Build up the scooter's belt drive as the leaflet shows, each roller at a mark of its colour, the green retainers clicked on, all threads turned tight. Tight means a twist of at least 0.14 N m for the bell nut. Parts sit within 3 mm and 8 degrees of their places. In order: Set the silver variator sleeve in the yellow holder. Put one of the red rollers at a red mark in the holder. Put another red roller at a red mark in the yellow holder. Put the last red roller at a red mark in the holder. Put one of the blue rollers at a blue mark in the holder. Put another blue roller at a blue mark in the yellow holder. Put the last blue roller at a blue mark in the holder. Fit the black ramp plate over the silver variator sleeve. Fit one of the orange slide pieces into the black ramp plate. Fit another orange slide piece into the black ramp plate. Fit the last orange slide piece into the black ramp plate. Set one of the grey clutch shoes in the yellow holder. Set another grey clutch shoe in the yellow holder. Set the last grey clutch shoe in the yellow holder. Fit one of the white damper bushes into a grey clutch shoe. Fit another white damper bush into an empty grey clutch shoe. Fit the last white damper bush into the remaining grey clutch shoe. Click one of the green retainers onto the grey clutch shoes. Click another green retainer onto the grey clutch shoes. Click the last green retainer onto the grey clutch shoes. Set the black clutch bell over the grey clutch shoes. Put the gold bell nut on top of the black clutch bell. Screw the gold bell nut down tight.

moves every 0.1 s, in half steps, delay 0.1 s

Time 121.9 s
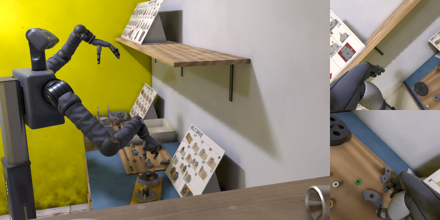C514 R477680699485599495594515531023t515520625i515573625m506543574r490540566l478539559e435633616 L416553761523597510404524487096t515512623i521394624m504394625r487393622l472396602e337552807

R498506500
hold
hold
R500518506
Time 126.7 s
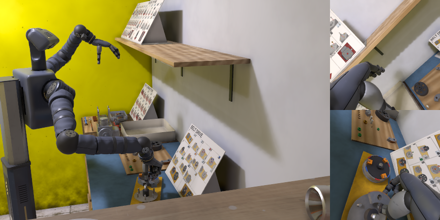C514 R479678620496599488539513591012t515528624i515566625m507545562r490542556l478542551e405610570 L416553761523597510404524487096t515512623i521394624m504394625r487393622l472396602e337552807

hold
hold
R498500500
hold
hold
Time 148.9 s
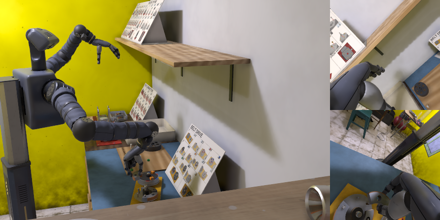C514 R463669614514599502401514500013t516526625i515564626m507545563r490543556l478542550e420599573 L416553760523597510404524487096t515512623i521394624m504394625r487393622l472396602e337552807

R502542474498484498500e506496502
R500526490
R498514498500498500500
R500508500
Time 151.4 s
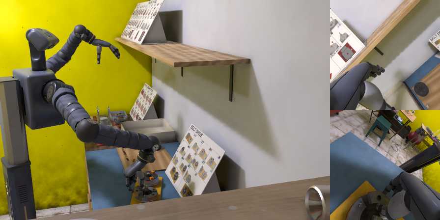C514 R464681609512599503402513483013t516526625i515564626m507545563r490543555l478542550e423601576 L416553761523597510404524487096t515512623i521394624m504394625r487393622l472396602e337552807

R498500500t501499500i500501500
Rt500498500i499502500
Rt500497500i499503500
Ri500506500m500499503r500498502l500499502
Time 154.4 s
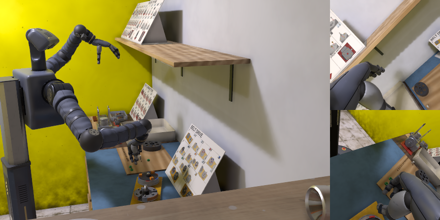C514 R458668665503600494457507590012t515528624i515566626m506543575r490540566l479539559e425616584 L416553761523597510404524487096t515512623i521394624m504394625r487393622l472396602e337552807

R507488612504556500500
R507494610502556500500
R507502608504558500500
R509510604504558498500
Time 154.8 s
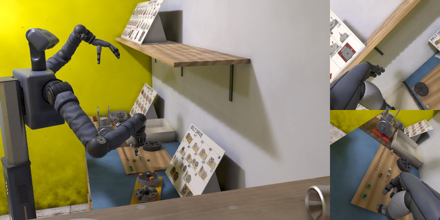C514 R459666689499600495498505600012t515528624i515566626m506543575r490540566l479539559e428628598 L416553761523597510404524487096t515512623i521394624m504394625r487393622l472396602e337552807

R509516600504558498500
R507520596504558496500
R507528590504554496500
R507534582504550496500
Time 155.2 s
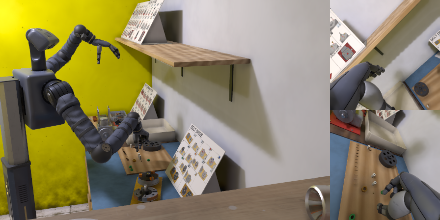C514 R461670710499600498539502592012t515528624i515566626m506543575r490540566l479539559e426641616 L416553761523597510404524487096t515512623i521394624m504394625r487393622l472396602e337552807

R505538566502544496500
R502538550502534496500
R502532530500520498500
R500526514500510498500
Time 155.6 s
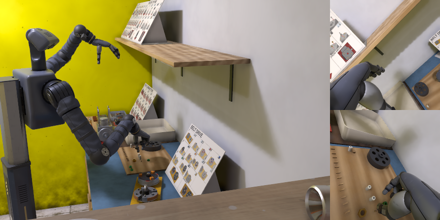C514 R461678722499600500561500579012t515528624i515566626m506543575r490540566l479539559e421648629 L416553761523597510404524487096t515512623i521394624m504394625r487393622l472396602e337552807

R502514504
hold
hold
hold
R494518502
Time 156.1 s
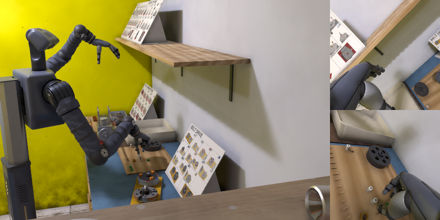C514 R462680723500600500562500578012t515528624i515566626m506543575r490540566l479539559e420649630 L416553761523597510404524487096t515512623i521394624m504394625r487393622l472396602e337552807

R490534504
R492536504500500502500
R496526502
R498514500
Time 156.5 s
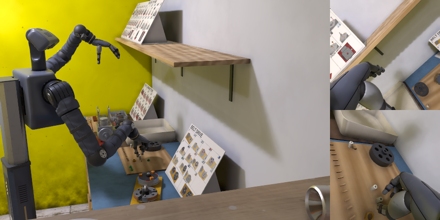C514 R460686723500600500562500578012t515528624i515566626m506543575r490540566l479539559e418650630 L416553761523597510404524487096t515512623i521394624m504394625r487393622l472396602e337552807

R500504500
hold
Rt499504500i500494500
Rt499505500
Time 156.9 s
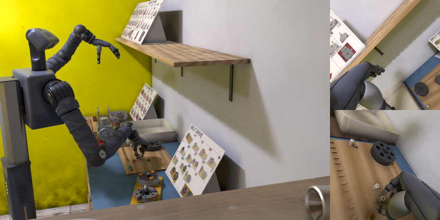C514 R460687723500600500562500578011t515528625i515565626m506543575r490540566l479539559e417651630 L416553761523597510404524487096t515512623i521394624m504394625r487393622l472396602e337552807

Rt500505500i501493500
Rt500505500i501493500
Rt500505500i501493500
Rt500505500
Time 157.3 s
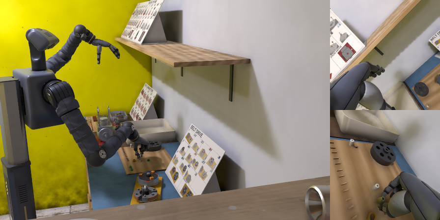C514 R460687723500600500562500578002t515534625i516558627m506543575r490540566l479539559e417651630 L416553761523597510404524487096t515512623i521394624m504394625r487393622l472396602e337552807

Rt501504499i501494498m500500499
Rt501508497i501490496m500500497r500500498l500500498
Rt501510496i502488495r500500497l501500497
Ri502489496m500500497
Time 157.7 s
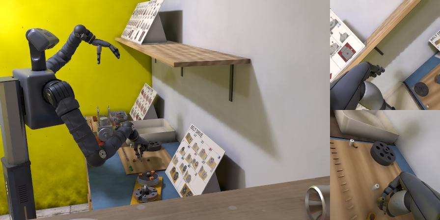C514 R460687723500600500562500578001t515534625i516556626m506544572r490540564l479539558e417651630 L416553761523597510404524487096t515512623i521394624m504394625r487393622l472396602e337552807

Rm500500497r500500497l501501497
Rm500500497r500500497
Rm500500497l500500498
R498496500m500500497r500500497l500500498
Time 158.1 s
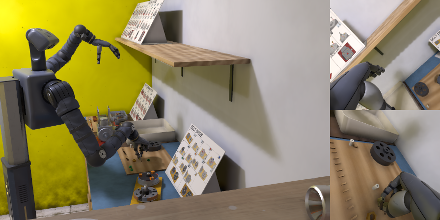C514 R460687723500600500562500578001t515534624i516556626m506544569r490540561l479540555e417651630 L416553761523597510404524487096t515512623i521394624m504394625r487393622l472396602e337552807

R500478498
R502456492t502510497m500500497r500501497l500501498
R506440468
R509434442m500500497l500501498
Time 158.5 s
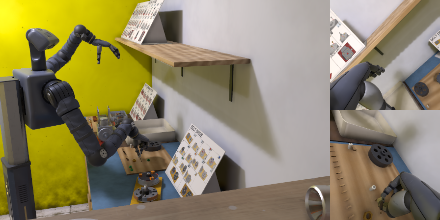C514 R461679721500600500563500578001t515534624i516556626m507544565r491541558l479540552e420649627 L416553761523597510404524487096t515512623i521394624m504394625r487393622l472396602e337552807

R515452414498500502500m500501498r499501499
R521474396
R523490390498498502500e487464402
R521494390500498504500m500500499r500501499l500501500
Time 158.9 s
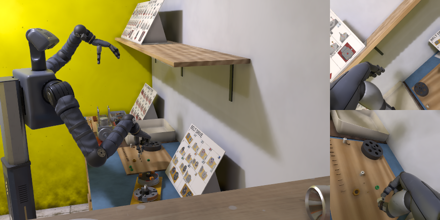C514 R465672699499600499562501578001t515534624i516556626m507545563r490542557l478541551e420642609 L416553760523597510404524487096t515512623i521394624m504394625r487393622l472396602e337552807

R521492390
R523488390
R523482390500500502500
R521478390e471432420
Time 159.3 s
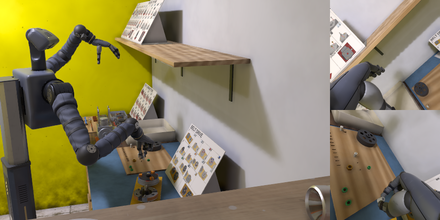C514 R470669675497600500562502578001t515534624i516556626m507545563r490542556l478542551e416628588 L416553761523597510404524487096t515512623i521394624m504394625r487393622l472396602e337552807

R519478390e461442430
R517480390e453454442
R513486390
R511494388
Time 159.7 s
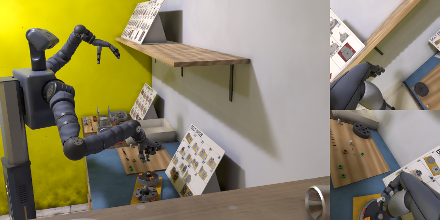C514 R474665651497600500562502579001t515534624i516556626m507545563r490542556l478542551e406618575 L416553761523597510404524487096t515512623i521394624m504394625r487393622l472396602e337552807

R509504388498502498500
R509514390
R505528404
R503540422
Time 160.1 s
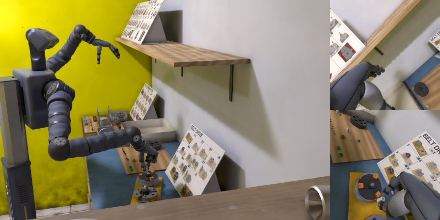C514 R476668627498600500563501578001t515534624i516556626m507545563r490542556l478542551e393618571 L416552760523597510404524487096t515512623i521394624m504394625r487393622l472396602e337552807

R502546452498500498500
R502542476
R502528492
R500516500
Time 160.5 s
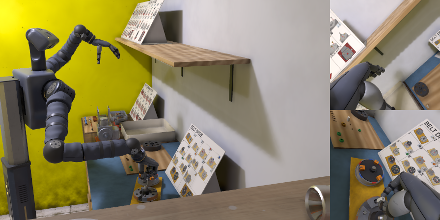C514 R476676620499600499563501578001t515534624i516556626m507545563r490542556l478542551e390621572 L416553761523597510404524487096t515512623i521394624m504394625r487393622l472396602e337552807

R500510500
R498508500
hold
hold
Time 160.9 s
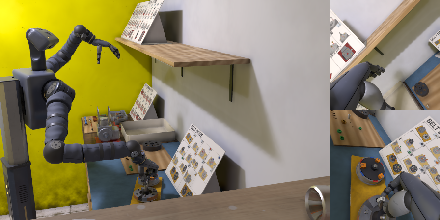C514 R476678620499600499563501578001t515534624i516556626m507545563r490542556l478542551e390621572 L416553761523597510404524487096t515512623i521394624m504394625r487393622l472396602e337552807

hold
R500500502502500500500
R502502502502500498500
R502504500502500496500
R500506500502500496500
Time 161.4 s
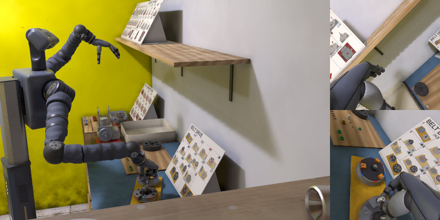C514 R476678621500600500563499578001t515534624i516556626m507545563r490542556l478542551e390622572 L416553761523597510404524487096t515512623i521394624m504394625r487393622l472396602e337552807

R500508500
R500512500
R500514500
R500516500
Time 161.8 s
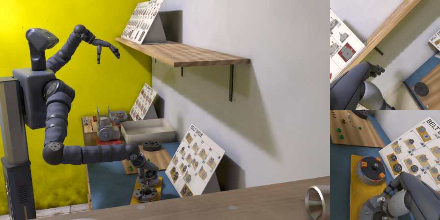C514 R476681621501600501563498578001t515534624i516556626m507545563r490542556l478542551e389623573 L416553761523597510404524487096t515512623i521394624m504394625r487393622l472396602e337552807

hold
R498504500
hold
hold
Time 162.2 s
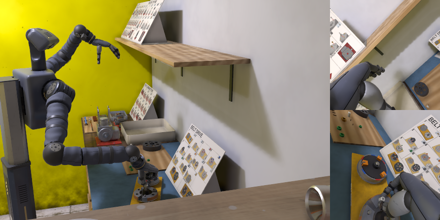C514 R476682621501600501563498578001t515534624i516556626m507545563r490542556l478542551e389624573 L416553761523597510404524487096t515512623i521394624m504394625r487393622l472396602e337552807

Rt502508498i501493498
Rt500503499i500497499
Rt500499500i500501500
Rt500498500i500502500
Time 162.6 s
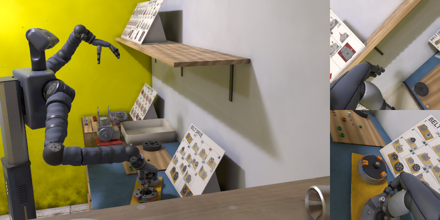C514 R476682621501600501563498578003t515533624i516557626m507545563r490542556l478542551e389624573 L416553761523597510404524487096t515512623i521394624m504394625r487393622l472396602e337552807

Rt500497500i500503500
Rt500496500i500504500
Rt500495500i499506500m500499505r500500503l501498502
Rt500497500m500499504r500499504l500499503
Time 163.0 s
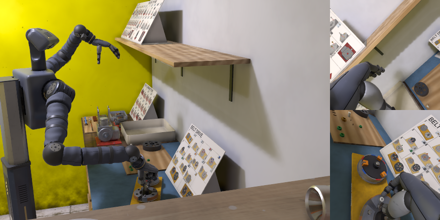C514 R476682621501600501563498578009t515529624i516562626m507544564r490542557l478541552e389624573 L416553761523597510404524487096t515512623i521394624m504394625r487393622l472396602e337552807

Ri499503499m500499508r500498507l501498506
Rt500501500r500500504
R500496502t500499500i499502500m500501504r500500503l500500503
R500478502m500500502r500500502l500500502
